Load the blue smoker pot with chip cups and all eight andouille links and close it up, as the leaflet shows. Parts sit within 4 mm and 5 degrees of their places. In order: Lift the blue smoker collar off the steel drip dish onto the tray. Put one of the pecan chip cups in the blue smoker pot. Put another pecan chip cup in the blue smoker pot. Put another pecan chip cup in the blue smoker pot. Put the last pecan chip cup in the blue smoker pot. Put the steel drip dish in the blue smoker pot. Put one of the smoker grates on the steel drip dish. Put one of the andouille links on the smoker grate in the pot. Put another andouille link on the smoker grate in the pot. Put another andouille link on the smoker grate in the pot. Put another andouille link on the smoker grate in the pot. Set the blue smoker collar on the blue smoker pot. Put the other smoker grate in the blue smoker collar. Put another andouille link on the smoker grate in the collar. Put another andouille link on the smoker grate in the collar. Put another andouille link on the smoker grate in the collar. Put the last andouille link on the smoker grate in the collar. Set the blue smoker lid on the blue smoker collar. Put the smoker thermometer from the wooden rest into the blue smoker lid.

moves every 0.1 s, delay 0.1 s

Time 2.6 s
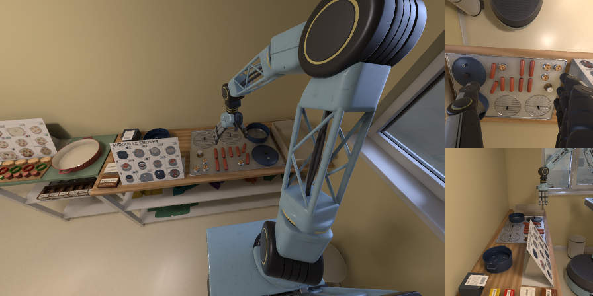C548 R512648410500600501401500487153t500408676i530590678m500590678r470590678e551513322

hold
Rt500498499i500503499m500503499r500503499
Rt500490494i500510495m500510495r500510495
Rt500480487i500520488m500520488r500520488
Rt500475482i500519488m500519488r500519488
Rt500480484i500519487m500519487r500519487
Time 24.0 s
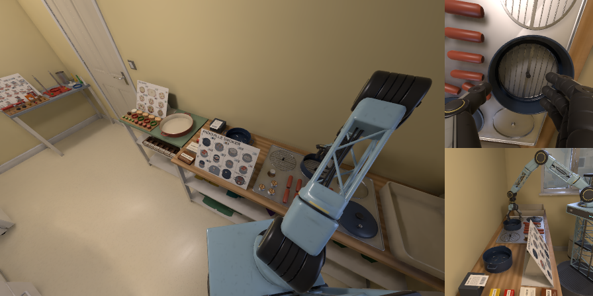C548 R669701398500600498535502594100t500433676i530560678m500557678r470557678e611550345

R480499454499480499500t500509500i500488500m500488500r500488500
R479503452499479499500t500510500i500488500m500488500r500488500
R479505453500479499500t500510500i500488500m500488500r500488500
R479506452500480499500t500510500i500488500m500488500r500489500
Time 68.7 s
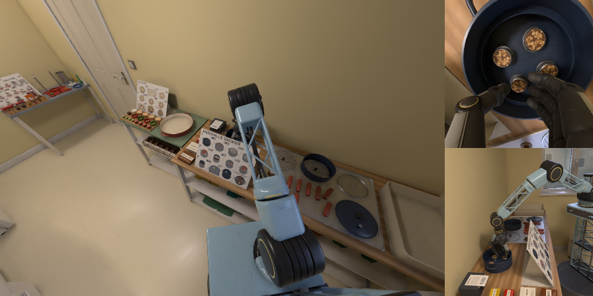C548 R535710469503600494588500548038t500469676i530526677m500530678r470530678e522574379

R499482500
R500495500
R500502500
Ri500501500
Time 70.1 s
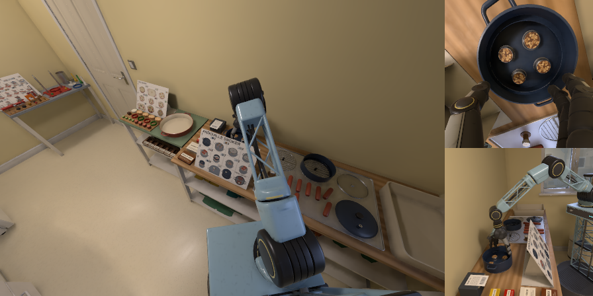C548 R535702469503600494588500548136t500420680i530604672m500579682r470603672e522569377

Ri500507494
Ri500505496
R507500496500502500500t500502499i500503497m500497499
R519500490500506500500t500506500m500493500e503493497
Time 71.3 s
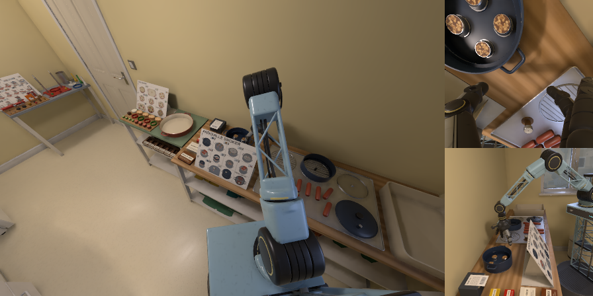C548 R568702452501600495599500516118t500426677i530621660m500567678r470624657e535559374

R553500474500515500500t500508499m500489499
R553499474500515500500t500508499m500489500
R552499474500515500500t500508500m500489499
R552499474501516499500t500509500m500489494
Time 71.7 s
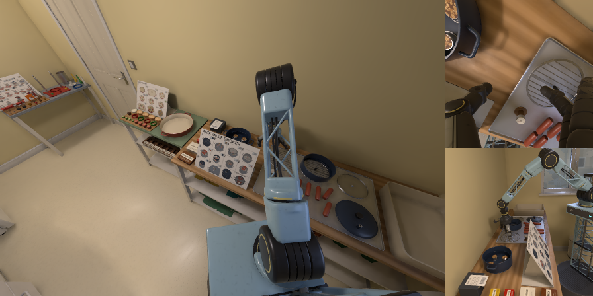C548 R589702442499600495600501495096t500435676i530621660m500553678r470624657e545556372

R552499474501516499500t500510500m500488488
R552500474500515499500t500510500m500489485
R552500474500515500500t500509500m500490488
R552500474500515500500t500509496m500491494
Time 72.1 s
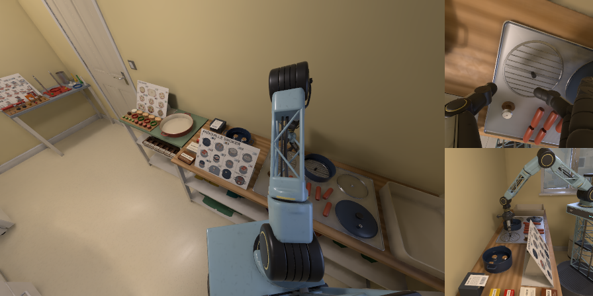C548 R610702431499600496596500473070t500445676i530621660m500537666r470624657e556554370

R552499474500516500500t500510491m500490498
R552499474500515499500t500511486m500494499
R552499474501515499500t500511486m500495500
R552500474501515499500t500510490m500496500
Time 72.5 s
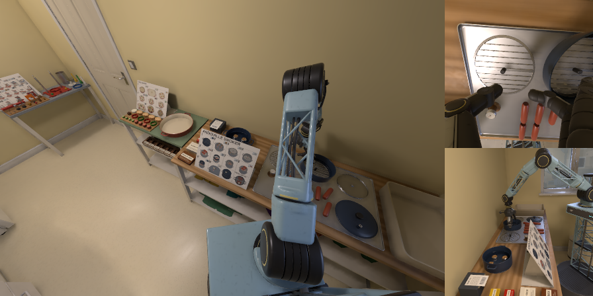C548 R632701421498600497588500452046t500458668i530621660m500526660r470624657e567555369

R552500474500516499500t500508495
R552500474500516499500t500507499
R552500474500515499500t500506500
R552499474501515499500t500506501e528510497
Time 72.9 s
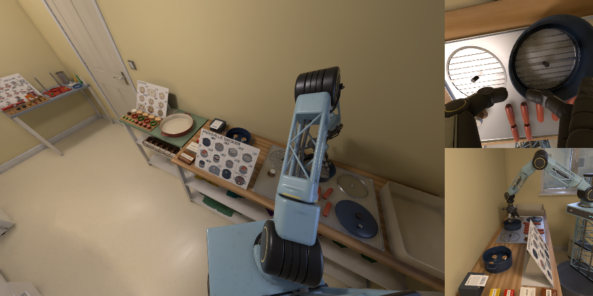C548 R653702410498600498575500434031t500469657i530621660m500523660r470624657e579557368

R552499474501515500500t500503500m500498499e528512497
R552500474500515499500t500504498i500501499m500494497r500496504e530513496
R553500473500516499500t500502500i500504496m500501500r500500499e531514495
R552500474500516499500t500501499i500503497m500498499r500499500
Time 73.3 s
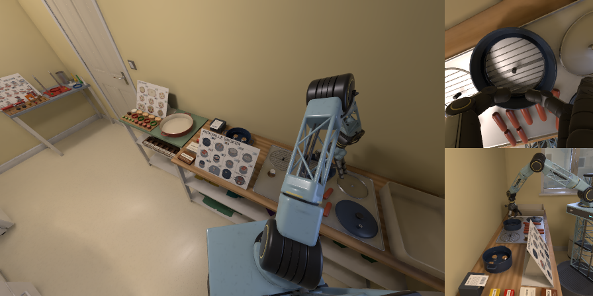C548 R674701400498600499560500420024t500474658i530621661m500521659r470624658e591562366

R551500474501515499500t500501501i500505496m500503502r500502498
R552499475500515499500i500503497
R552500474500515499500i500505496m500502501
R552501474500515499500
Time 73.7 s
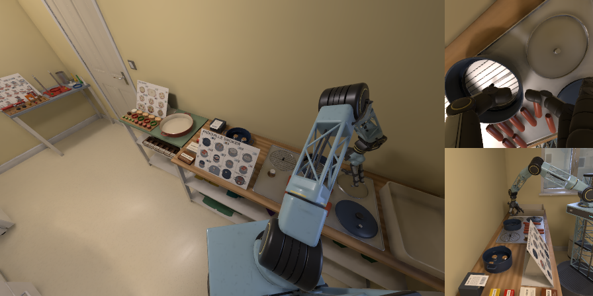C548 R696701389499600499540500409023t500475658i530622659m500521660r470624657e604568364

R550505474501515499500
R549509475501515499500
R541515480500512499500
R528522486500508499500
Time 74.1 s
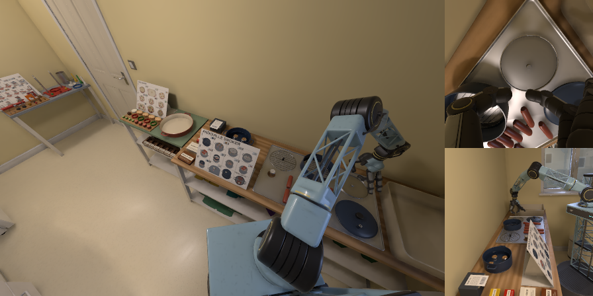C548 R714702380499600500523500403024t500476658i530625657m500522660r470624657e618577359

R515527493500505499500
R506530496
R501525500
R499514500
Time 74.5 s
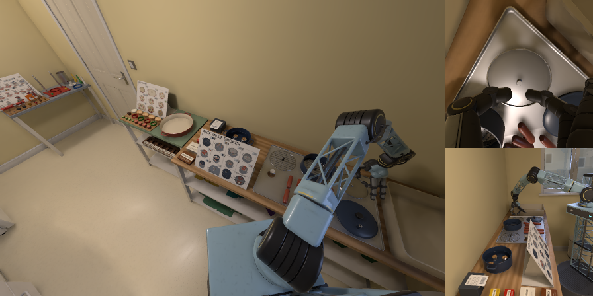C548 R725713375499600500511500401024t500476658i530625657m500522660r470624657e626588358

hold
hold
hold
R496510499500497500500
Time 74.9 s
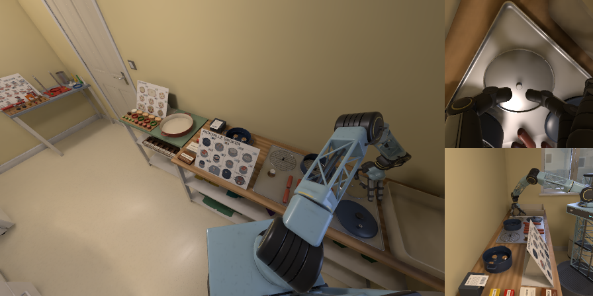C548 R725717375500600500511500401024t500476658i530625657m500522660r470624657e627589358

R493520499500495500500
R493526499500495500500
R497524500
R499519499e502513503
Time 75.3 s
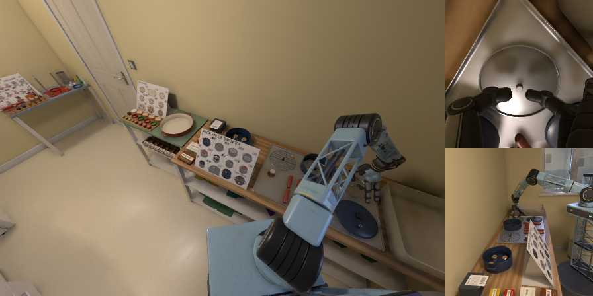C548 R723723375500600500517500401024t500476658i530625657m500522660r470624657e627592358

R500513499
R500507500
hold
Rt500499500
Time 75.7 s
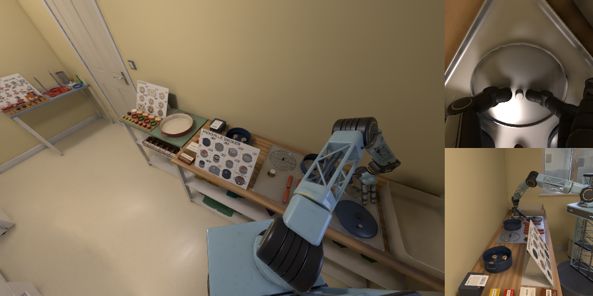C548 R723729375500600500517500401024t500476658i530625657m500522660r470624657e628596359

hold
hold
R498501500t500503501m500497501
R497501499t500505501m500496501
Rm500496501
